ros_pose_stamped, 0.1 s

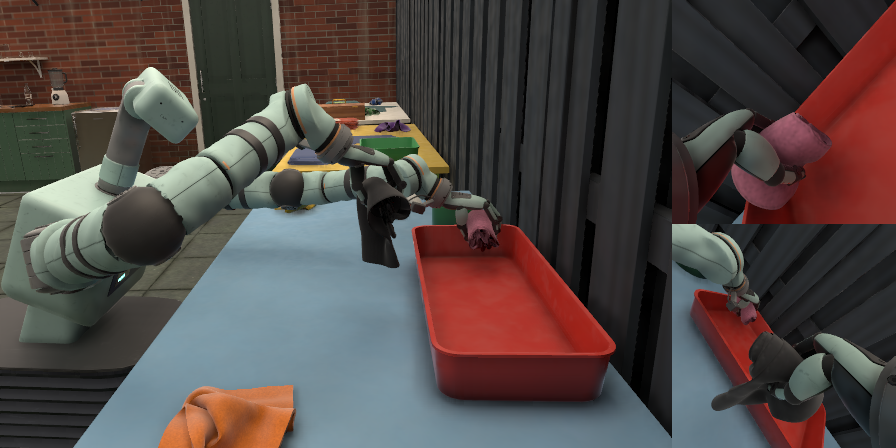R 663 -151 203, 20 6 -98, 94 26 21, 16, tips 13 26 104, 18 54 105, 3 55 105. L 881 59 72, 38 -5 -92, -92 11 -38, 29, tips 12 -13 104, 18 -55 105, 4 -55 105. Base. Camera 636 -1001 425, -5 96 -29, 100 4 -4
right_pose: {position: {x: 0.6626, y: -0.1508, z: 0.2029}, orientation: {x: 0.601, y: 0.792, z: 0.083, w: 0.063}}
right_gripper: {position: 0.0159}
right_thumb: {thumb_x: 0.0128, thumb_y: 0.0256, thumb_z: 0.1035}
right_index: {index_x: 0.0181, index_y: 0.0535, index_z: 0.1048}
right_middle: {middle_x: 0.0035, middle_y: 0.0547, middle_z: 0.1045}
left_pose: {position: {x: 0.8814, y: 0.0592, z: 0.0722}, orientation: {x: -0.649, y: 0.735, z: -0.146, w: 0.128}}
left_gripper: {position: 0.0289}
left_thumb: {thumb_x: 0.0121, thumb_y: -0.0135, thumb_z: 0.1043}
left_index: {index_x: 0.0178, index_y: -0.0549, index_z: 0.1052}
left_middle: {middle_x: 0.0035, middle_y: -0.0550, middle_z: 0.1050}
base: {forward: 0.0000, left: 0.0000, turn_left: 0.000}

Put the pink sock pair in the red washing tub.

right_pose: {position: {x: 0.6626, y: -0.1507, z: 0.2030}, orientation: {x: 0.602, y: 0.792, z: 0.082, w: 0.063}}
right_gripper: {position: 0.0008}
right_thumb: {thumb_x: 0.0138, thumb_y: 0.0301, thumb_z: 0.1021}
right_index: {index_x: 0.0178, index_y: 0.0501, index_z: 0.1039}
right_middle: {middle_x: 0.0035, middle_y: 0.0530, middle_z: 0.1040}
left_pose: {position: {x: 0.8815, y: 0.0588, z: 0.0665}, orientation: {x: -0.655, y: 0.730, z: -0.145, w: 0.129}}
left_gripper: {position: 0.0258}
left_thumb: {thumb_x: 0.0126, thumb_y: -0.0153, thumb_z: 0.1042}
left_index: {index_x: 0.0179, index_y: -0.0532, index_z: 0.1044}
left_middle: {middle_x: 0.0035, middle_y: -0.0548, middle_z: 0.1041}
base: {forward: 0.0002, left: -0.0001, turn_left: 0.000}
